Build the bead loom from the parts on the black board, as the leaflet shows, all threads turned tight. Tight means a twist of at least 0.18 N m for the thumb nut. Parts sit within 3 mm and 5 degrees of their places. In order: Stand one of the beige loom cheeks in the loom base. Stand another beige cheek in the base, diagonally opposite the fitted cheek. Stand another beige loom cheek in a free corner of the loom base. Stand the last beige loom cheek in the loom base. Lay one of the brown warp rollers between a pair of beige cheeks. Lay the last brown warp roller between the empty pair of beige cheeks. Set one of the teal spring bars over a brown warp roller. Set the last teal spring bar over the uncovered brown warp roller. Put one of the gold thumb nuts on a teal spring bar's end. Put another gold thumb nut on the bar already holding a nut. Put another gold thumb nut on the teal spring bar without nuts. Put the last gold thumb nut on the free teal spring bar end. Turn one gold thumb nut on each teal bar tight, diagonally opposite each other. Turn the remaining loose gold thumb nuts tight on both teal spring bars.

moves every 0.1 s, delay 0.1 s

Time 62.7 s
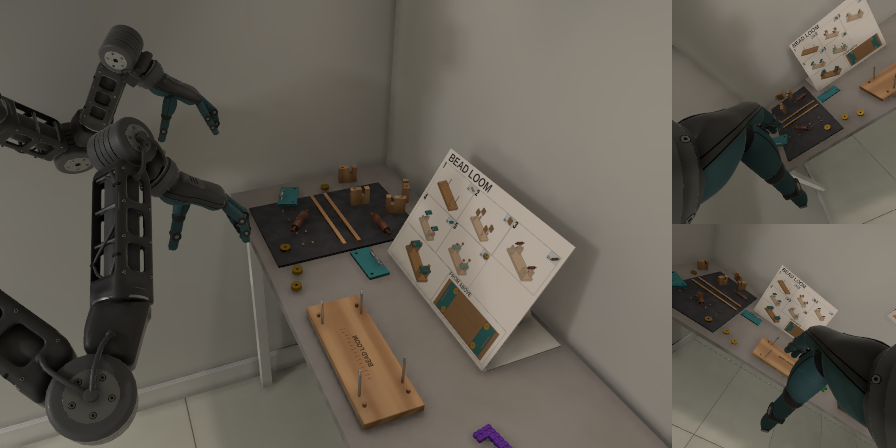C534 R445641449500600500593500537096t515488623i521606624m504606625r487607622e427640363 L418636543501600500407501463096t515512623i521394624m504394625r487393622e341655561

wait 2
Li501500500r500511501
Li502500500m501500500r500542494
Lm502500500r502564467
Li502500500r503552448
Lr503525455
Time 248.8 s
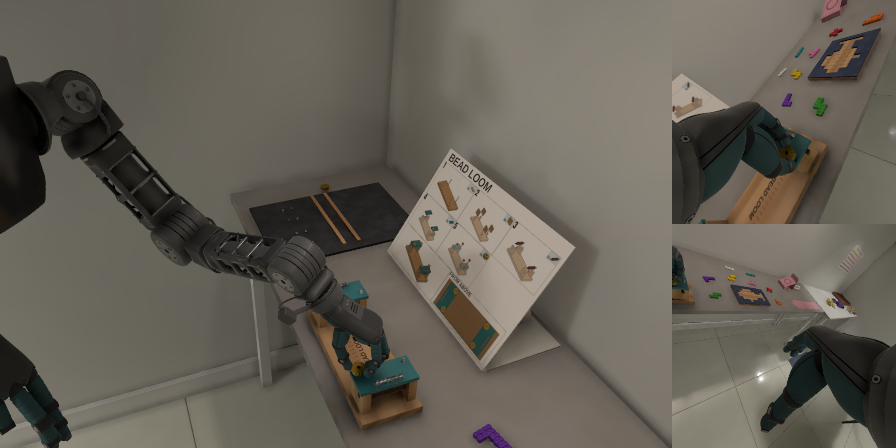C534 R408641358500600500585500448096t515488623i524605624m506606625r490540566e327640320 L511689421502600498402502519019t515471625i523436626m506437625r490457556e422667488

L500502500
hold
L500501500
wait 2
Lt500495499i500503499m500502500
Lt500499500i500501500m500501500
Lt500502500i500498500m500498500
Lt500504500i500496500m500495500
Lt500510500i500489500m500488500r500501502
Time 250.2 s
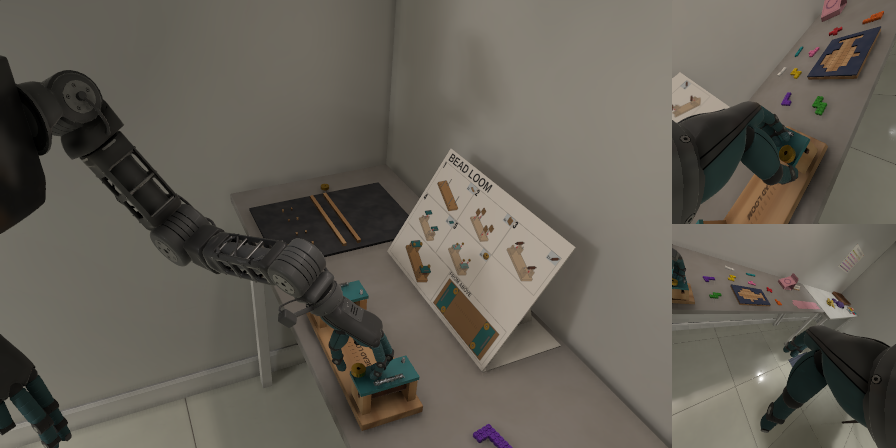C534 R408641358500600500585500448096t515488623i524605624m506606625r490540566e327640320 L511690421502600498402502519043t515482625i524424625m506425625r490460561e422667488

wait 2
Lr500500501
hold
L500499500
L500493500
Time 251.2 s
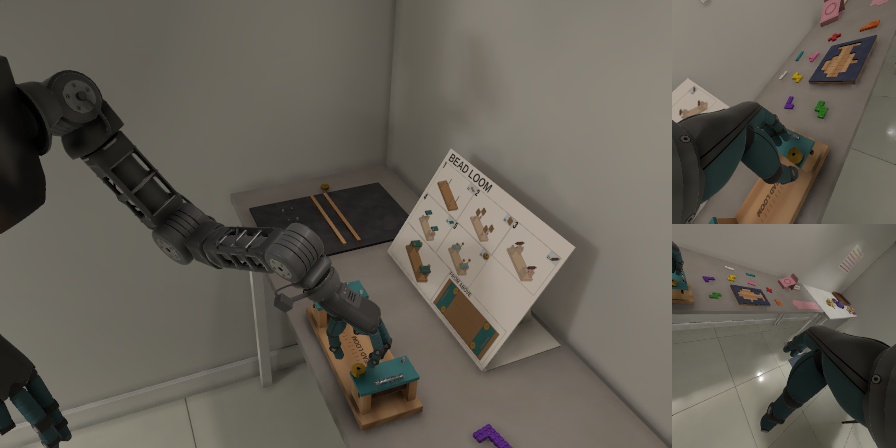C534 R408641357500600500585500448096t515488623i524605624m506606625r490540566e327640320 L509683424501600498402502521042t515482625i524425626m507425625r490460566e423667488

L465500539500512500500
L464505539500513500500
L464507540501513501500
L465507541501513501500
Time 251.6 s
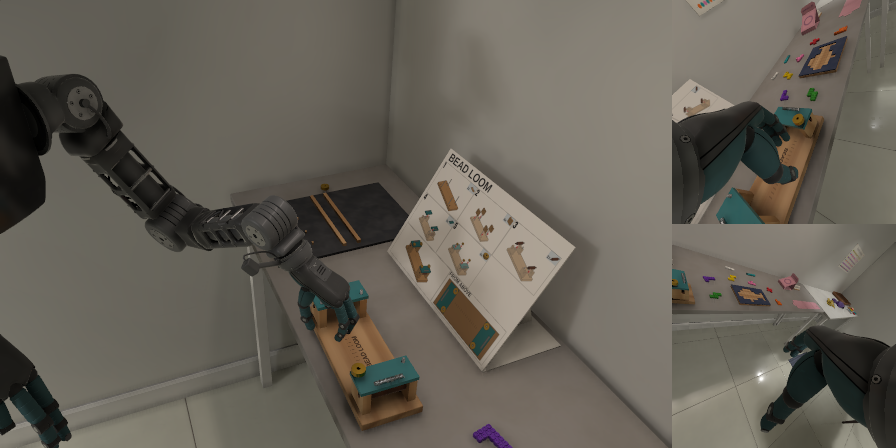C534 R408641358500600500585500448096t515488623i524605624m506606625r490540566e327640320 L494683440502600498407502538042t515482625i524425626m507425625r490460566e414672506

L465507540500513501500
L466507541500514501500
L468507543500514501500
L474507546500514501500
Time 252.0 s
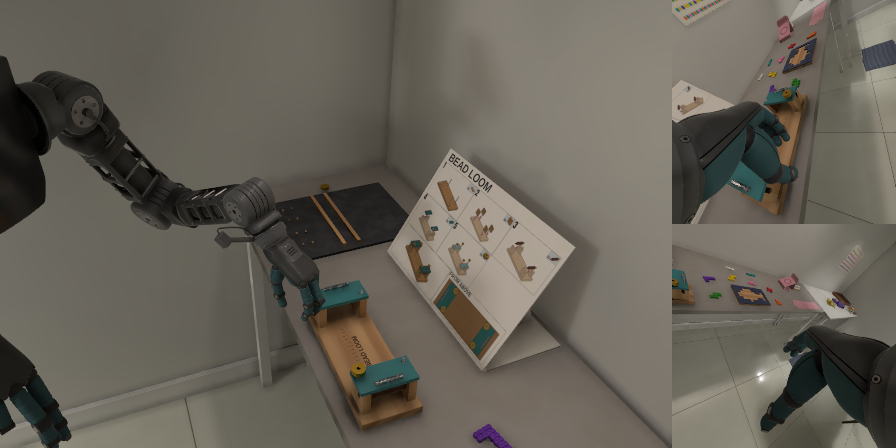C534 R408641358500600500585500448096t515488623i524605624m506606625r490540566e327640320 L480685457501600499417502555042t515482625i524425626m507425625r490460566e400672526

L482508549500514501500
L492508551500515501500
L501508552501515501500
L507507553501515500500e490483522
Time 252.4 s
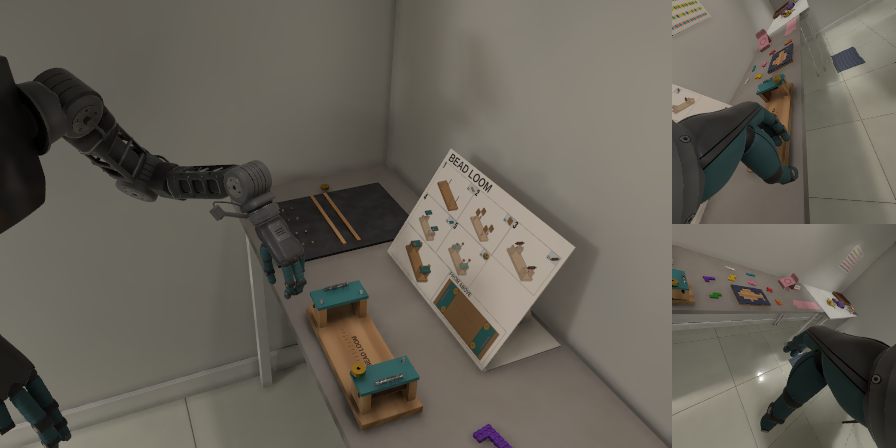C534 R408641358500600500585500448096t515488623i524605624m506606625r490540566e327640320 L473689477500600499430501572042t515482625i524425626m507425625r490460566e387665544

L510507553500515500500e494486517
L510508552500515501500
L510508552500515501500
L510509551500515500500
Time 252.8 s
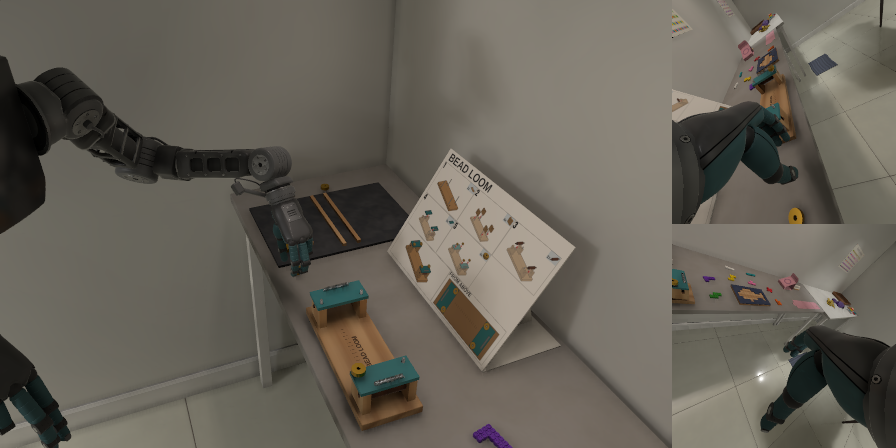C534 R408642358500600500585500448096t515488623i524605624m506606625r490540566e327640320 L477692499500600499447501585042t515482625i524425626m507425625r490460566e384658552

L509512548501514500500
L507514536501510500500
L504515519501505500500
L501514506
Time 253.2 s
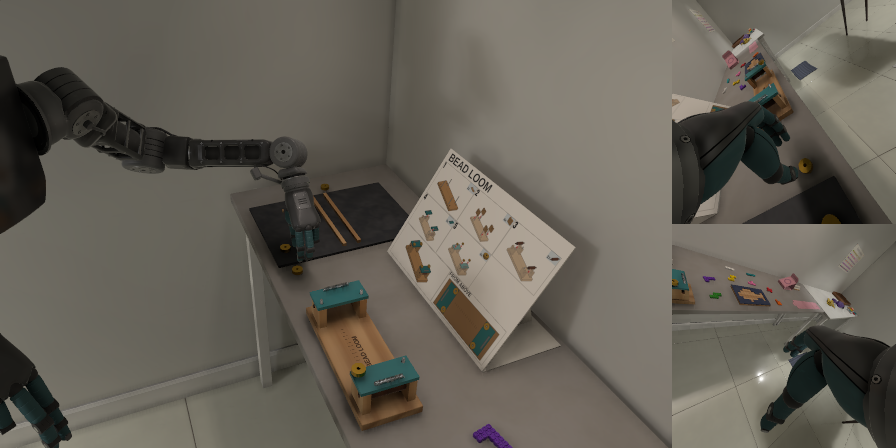C534 R408641358500600500585500448096t515488623i524605624m506606625r490540566e327640320 L480697517500600500463500593042t515482625i524425626m507425625r490460566e387654555

L500510500500501500500
L500506500
hold
hold
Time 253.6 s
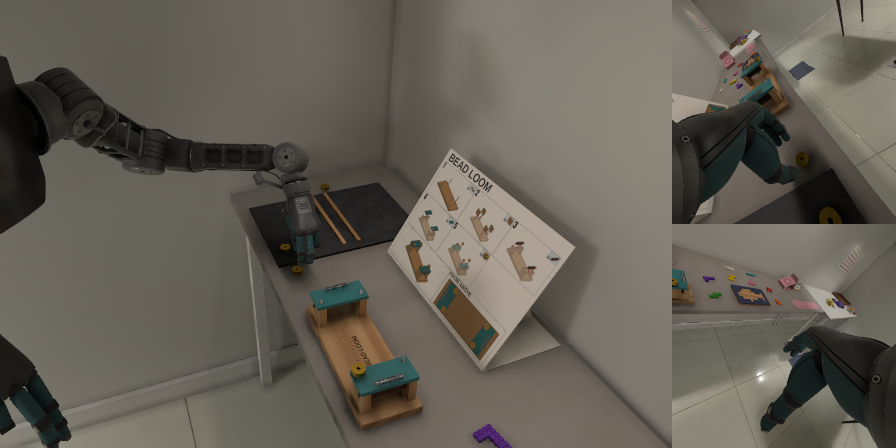C534 R408641358500600500585500448096t515488623i524605624m506606625r490540566e327640320 L480700518500600500463500593042t515482625i524425626m507425625r490460566e387655555

hold
L497509498
L495516498
L495520498
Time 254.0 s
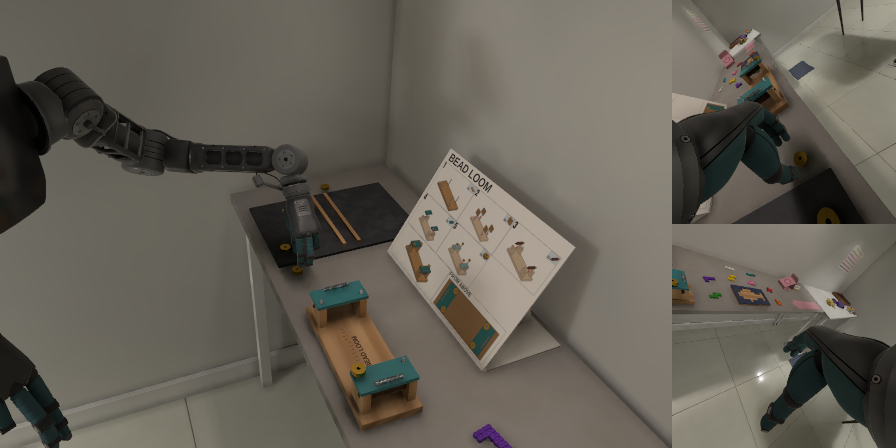C534 R408641358500600500585500448096t515488623i524605624m506606625r490540566e327640320 L480703517500600500463500593042t515482625i524425626m507425625r490460566e386655555

L497518499
L499516499
L500514500
L500509500
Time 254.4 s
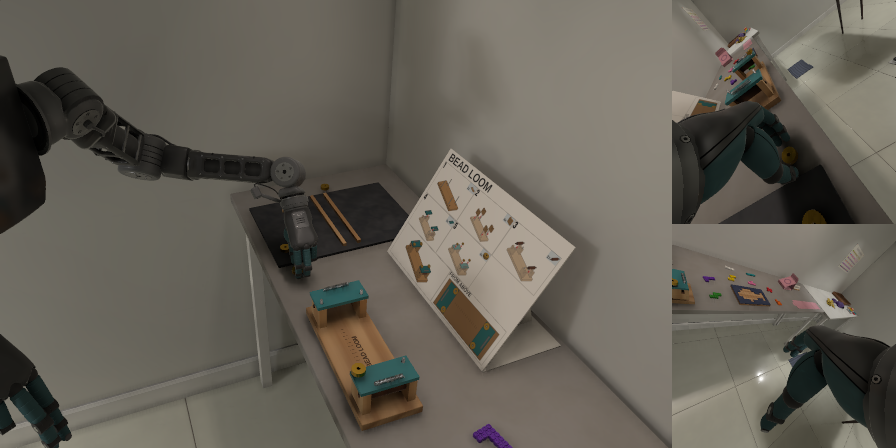C534 R408641358500600500585500448096t515488623i524605624m506606625r490540566e327640320 L478710517500600500463500593041t515481625i524425626m507425625r490460566e385657553

hold
Lt500502500m500499500
hold
Lt500495500i500506500m500505500
Lm500505500
hold
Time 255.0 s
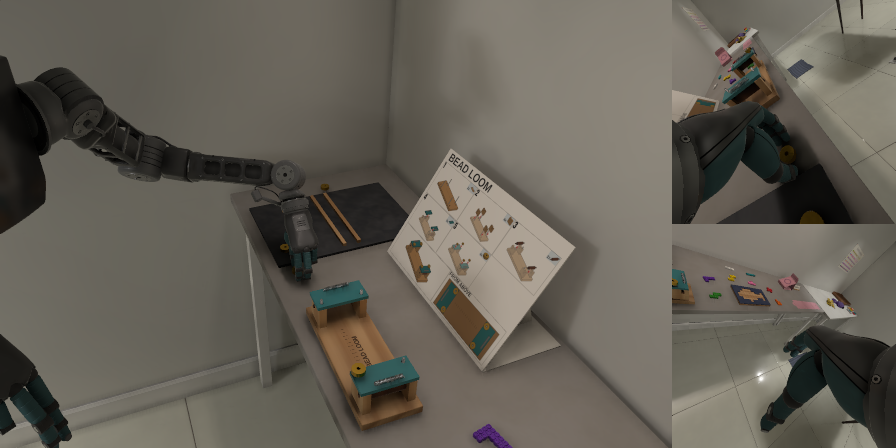C534 R408641358500600500585500448096t515488623i524605624m506606625r490540566e327640320 L479711517500600499463500593040t515480625i524425626m507425625r490460566e385657552

Lt500495500i500507500m500505500
Lt500495500i500506500
Lt500495499i500507499m500505500
Lt500495499i500508499m500505500
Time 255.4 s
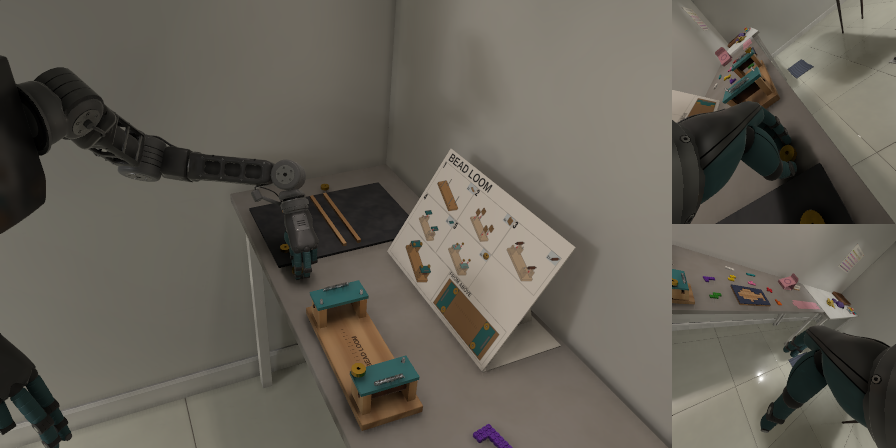C534 R408641358500600500585500448096t515488623i524605624m506606625r490540566e327640320 L479711517500600499463500593027t515474625i524432626m507432625r490460566e385657552

Lt500495500i500507500m500505500
Lt500501500i499501500m500505500
Lm500505500
L499502501501500500500t500496499i499505499m500501500
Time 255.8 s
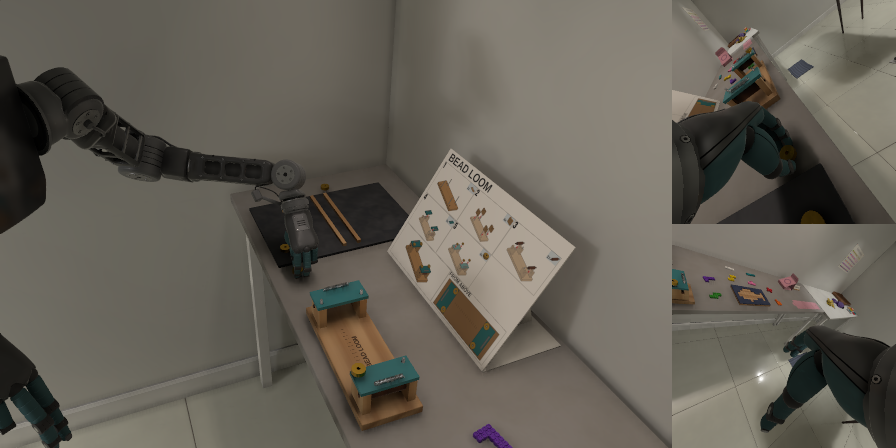C534 R408641358500600500585500448096t515488623i524605624m506606625r490540566e327640320 L479711517500600499463501593021t515473625i524436626m507438626r490460566e385657552

Lt501490498i499507499m500501499r500500499
Lt501485497i499508498m499502498r500500497
Lt501487497m499504498
Li499508498r500500497
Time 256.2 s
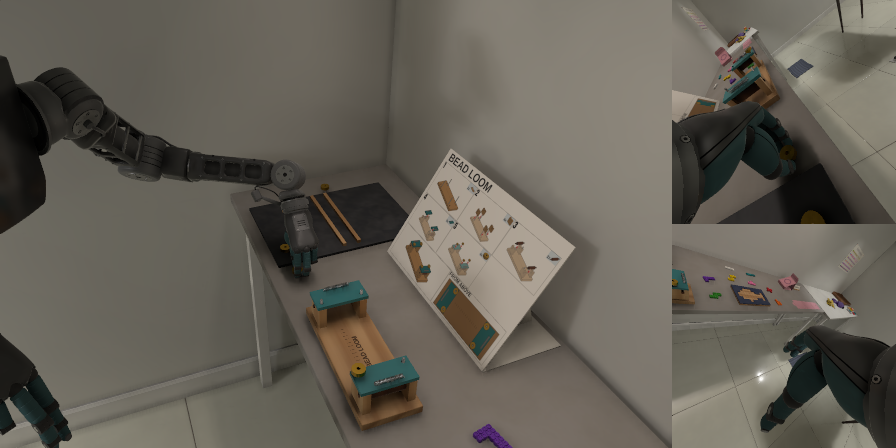C534 R408641358500600500585500448096t515488623i524605624m506606625r490540566e327640320 L479711517500600500463500593019t514472624i524437626m507438625r490460565e385657553

L499502500r500500497
hold
Lr500500497
hold
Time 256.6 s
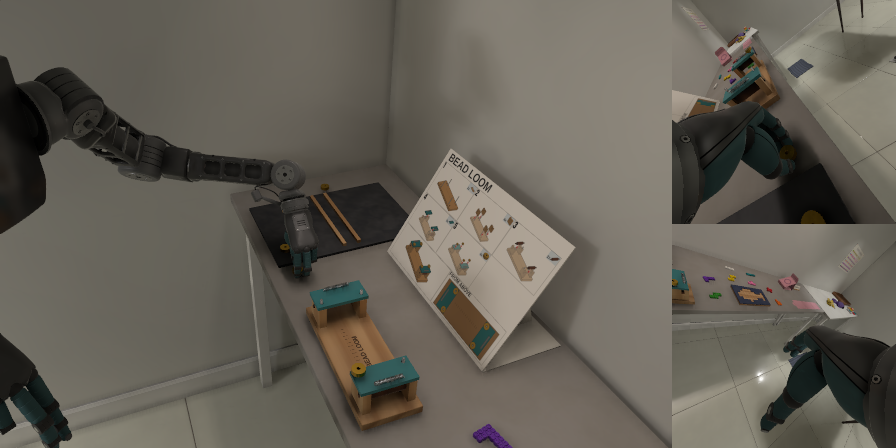C534 R408641358500600500585500448096t515488623i524605624m506606625r490540566e327640320 L479711517500600500463500593019t514471624i524437626m506438625r490460561e385657553

L498500500r500499497
L499489500
L500474500
L502458499500499500500t501492498i499507498m500502499r500499499
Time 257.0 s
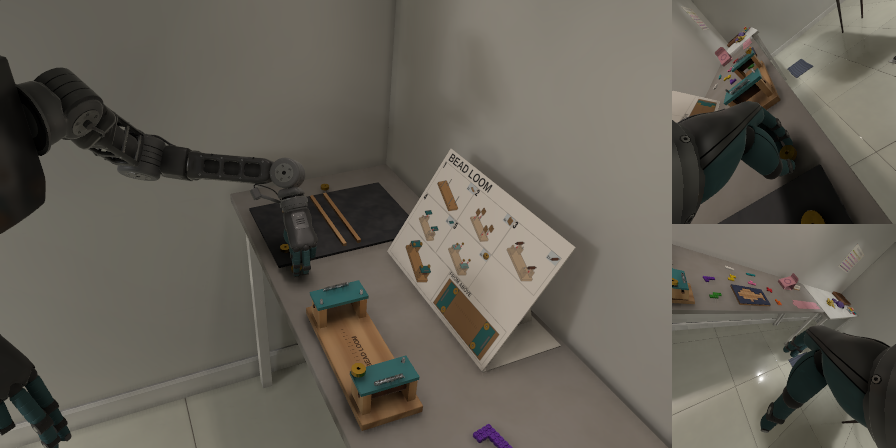C534 R408642358499600500585500448096t515488623i524605624m506606625r490540566e327640320 L478708517500600500463500593019t514471624i524437626m506438625r490459558e385657553

L503451497500497500500
L509452486500493500500r500499499
L515460474500488500500t502490498m500503499
L522475463500482500500t502489497i498508497r500499499
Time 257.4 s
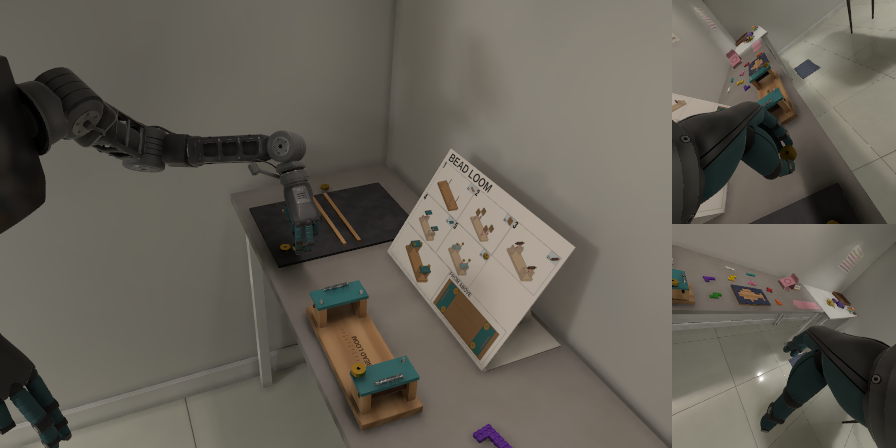C534 R408642358500600500585500448096t515488623i524605624m506606625r490540566e327640320 L481689513500600500457500590019t514472624i525437626m506438625r490458557e387653556

L526488457500478500500t502488497
L528496454500476500500
L529499453500476499500i499508498
L529500453500476499500t502489497
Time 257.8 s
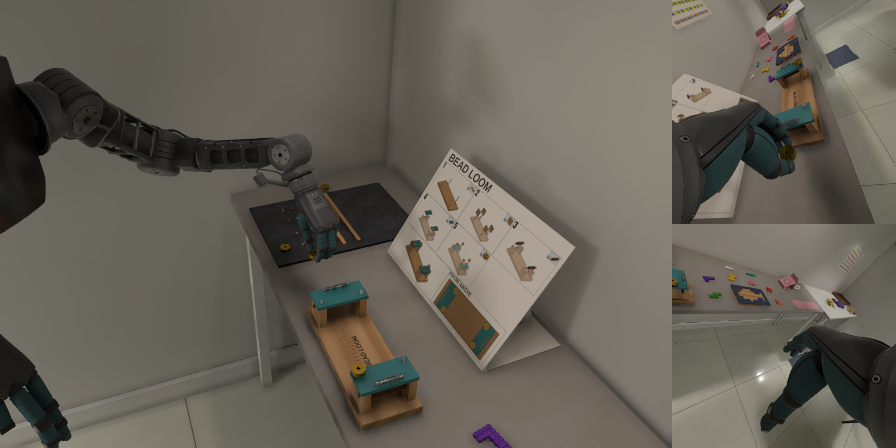C534 R408641358500600500585500448096t515488623i524605624m506606625r490540566e328640320 L492684495499600500431499572019t514471624i524437626m506438625r490457556e396654553

L528500452500476499500e532513469
L528501452500476499500e533515461
L528501452500476499500e532515455
L529500453500476499500
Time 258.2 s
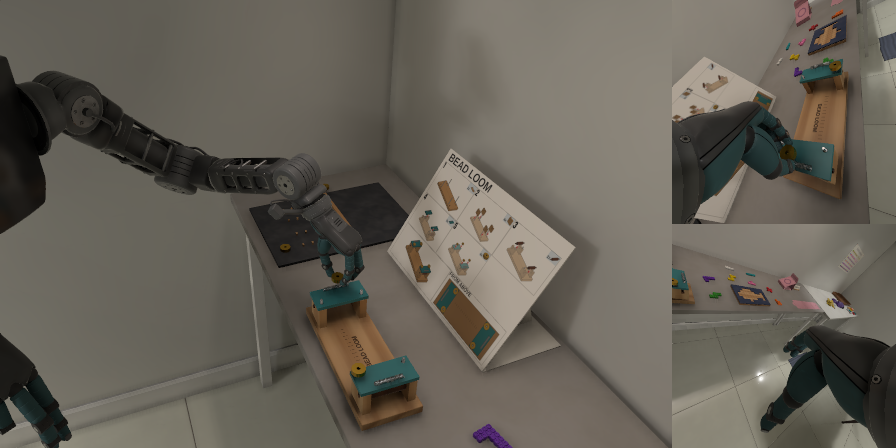C534 R408641358500600500585500448096t515488623i524605624m506606625r490540566e328640320 L505685473500600501409499541018t514471624i525437626m506438625r490457556e414660536

L529499453500476499500
L528500453500476500500
L528500453500476500500
L528500453501476499500
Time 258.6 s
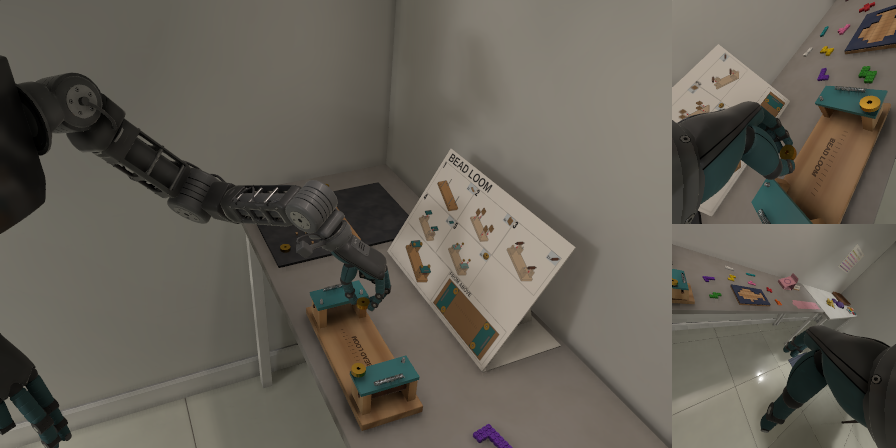C534 R408641358500600500585500448096t515488623i524605624m506606625r490540566e328640320 L517684454499600500400499508018t514471624i525437626m506438625r490457556e426663512

L528500453501476499500
L527500454500477499500
L525500458500479499500
L518503470501485500500
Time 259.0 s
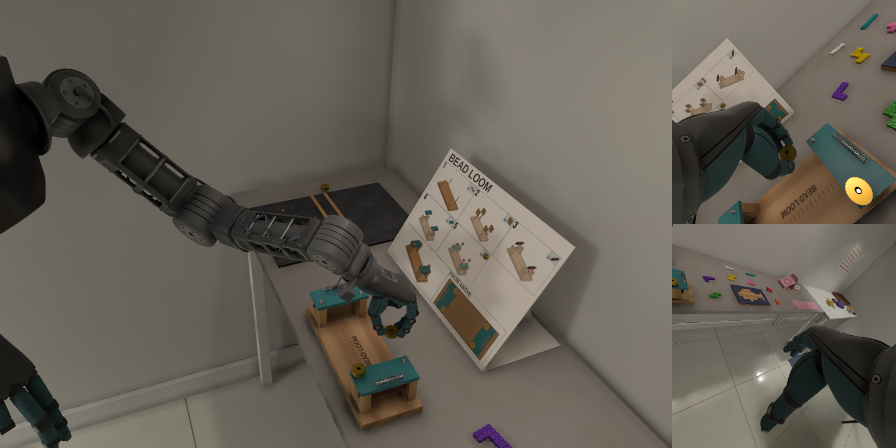C534 R408641358500600500585500448096t515488623i524605624m506606625r490540566e327640320 L527684437499600500402500478018t514471624i525437626m506438625r490457556e434658492

L510506484500491500500
L504507494500496500500
L502505497500498500500t502492498i498508498m500502499
Lr500500501
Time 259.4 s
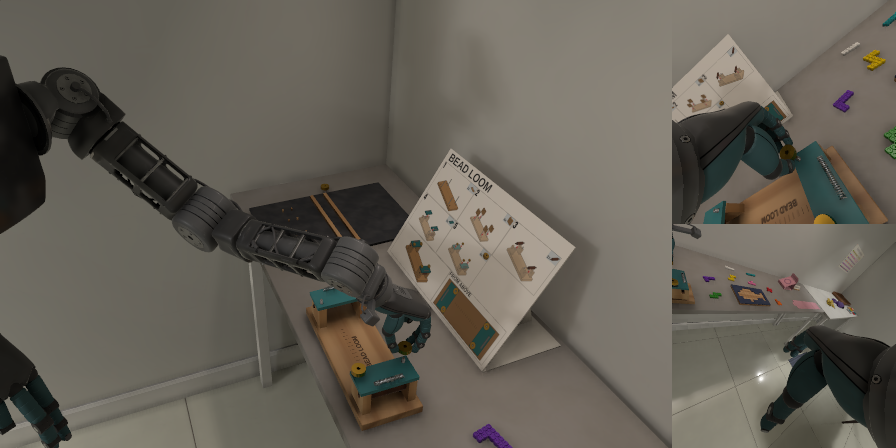C534 R408642358500600500585500448096t515488623i524605624m506606625r490540566e327640320 L531686430499600501406499467018t514471624i525437626m506438625r490457556e438652479

L501500499500499499500
Li499507498
hold
hold
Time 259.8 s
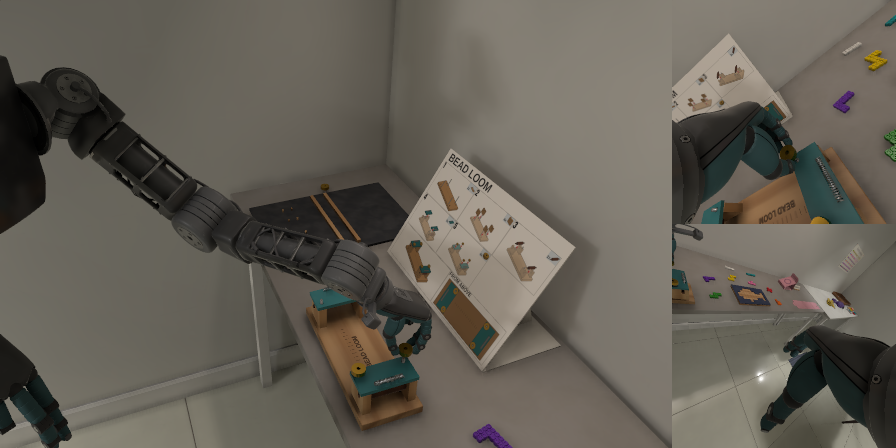C534 R408641358500600500585500448096t515488623i524605624m506606625r490540566e327640320 L532686430500600501406500465019t514472624i524437626m506439625r490457557e438651478

L499501500498501499500
L497503500497501497500
L496505500
L498505500499500499500
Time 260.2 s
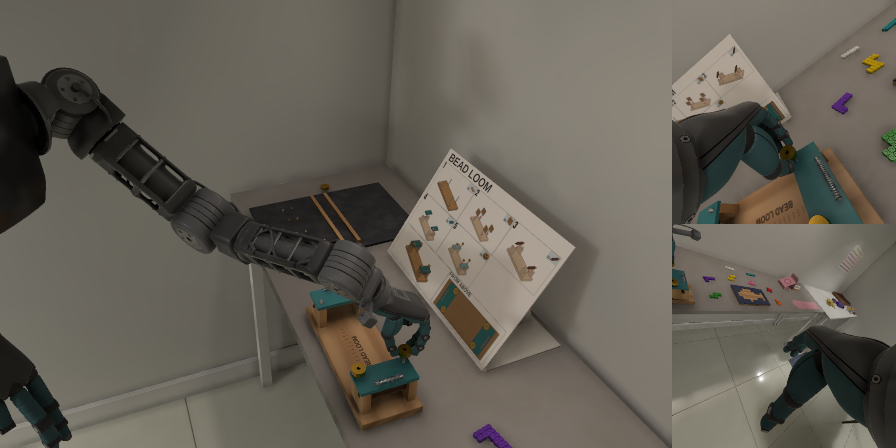C534 R408641358500600500585500448096t515488623i524605624m506606625r490540566e327640320 L531687430502600498406502466019t514472624i524437626m506439625r490457557e437653479

L500503499
L500503500
L500504500
L500505500
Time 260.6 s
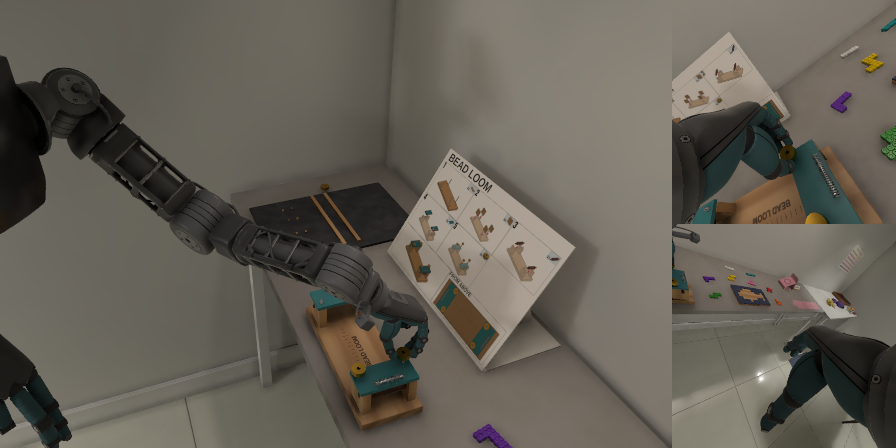C534 R408641358500600500585500448096t515488623i524605624m506606625r490540566e327640320 L531689430503600498406502466019t514472624i524437626m506439625r490457557e436654480

L500504500
L499505500
L499504500
Li498508497
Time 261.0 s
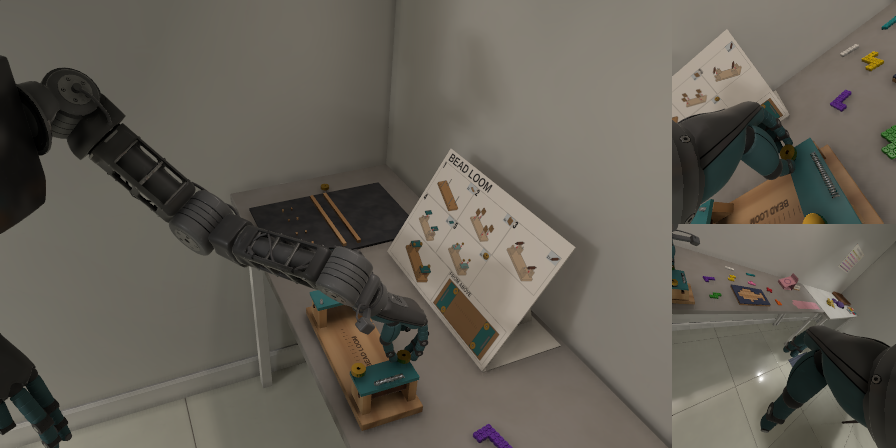C534 R408641358500600500585500448096t515488623i524605624m506606625r490540566e327640320 L531691429503600498406502466019t515471624i525436626m506438625r490457557e435655480

L499501500t501491498i498509497
hold
Lt501490498i498510497m500503499r500500499
hold
Lt501492498i499508498m500502499
Lt500497500i500503500m500501500r500500501
Lt500501500i500499500m500499500r500500501
Lt500504500i500497500m500497500
Lt500505500i499495500m500495500
Lt501511500i500487499m500486500r500502504
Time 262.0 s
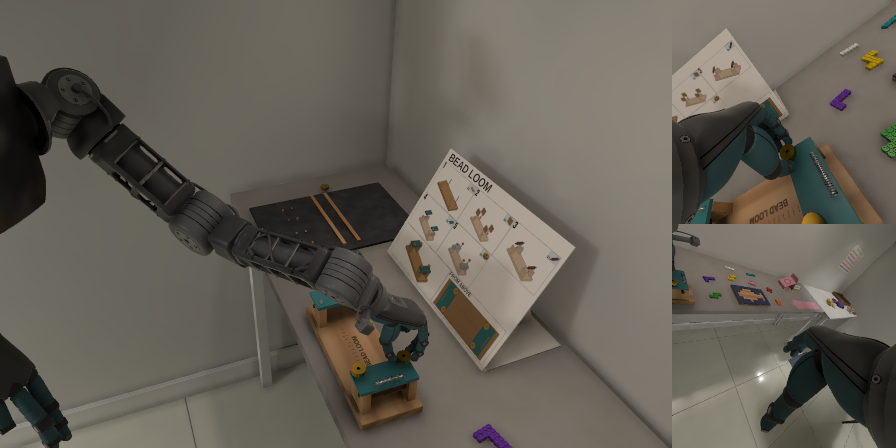C534 R408641358500600500585500448096t515488623i524605624m506606625r490540566e327640320 L531691429503600498406502466025t514474624i524433626m506435625r490457557e435655480

Lt501508500i499490499m500489500r500501505
Li500494499r500501505
Lr500501505
Li500501500r500501504
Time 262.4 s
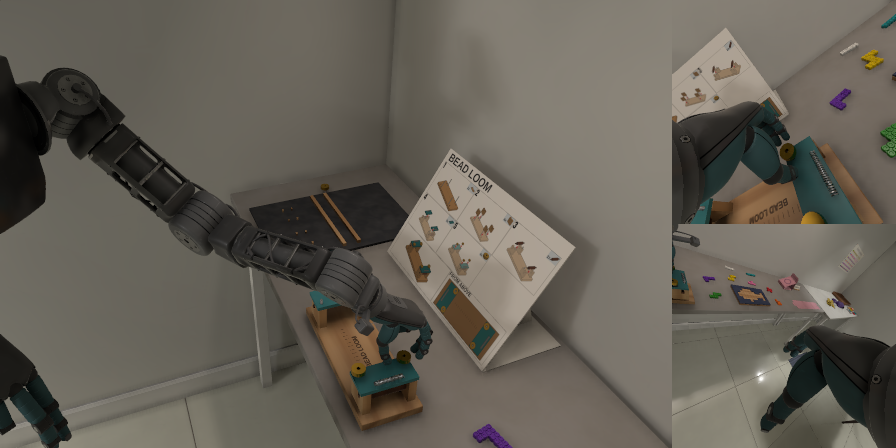C534 R408641358500600500585500448096t515488623i524605624m506606625r490540566e327640320 L531691429503600498406502466043t515482624i524424625m506425625r490459563e435655480

Lr500501503
hold
Lr500500501
hold
L500497500
L500486502
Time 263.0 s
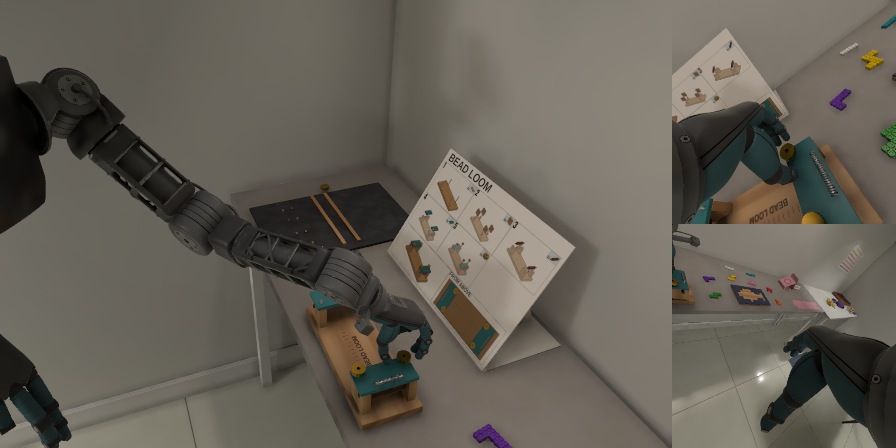C534 R408641358500600500585500448096t515488623i524605624m506606625r490540566e327640320 L531691429503600498406502466043t515482624i524424625m506425625r490460566e435655480

L499475506500499500500
L496476523500496500500
L492484540500493500500
L489495553500492501500
